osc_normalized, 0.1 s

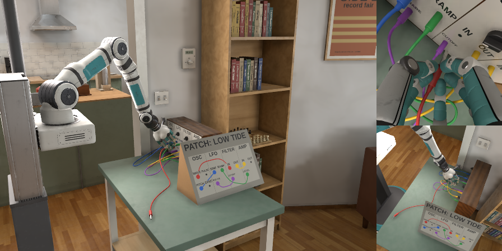R 672 240 138, 61 3 -79, -15 -98 -15, 17, tips 0 -16 147, 15 -5 147, 9 12 147, -9 15 147, -16 -7 147. Base. Camera -113 -1311 735, 48 83 -27, 86 -50 -1

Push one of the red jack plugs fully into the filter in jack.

[0.037, -0.002, -0.020, 0.017, -0.038, -0.043, 0.78, 0.000, 0.000, 0.000, 0.000, 0.000, 0.000, 0.000, 0.000, 0.000, 0.000, 0.000, 0.000, 0.006, 0.006, 0.000, 0.000, 0.000, 0.000]
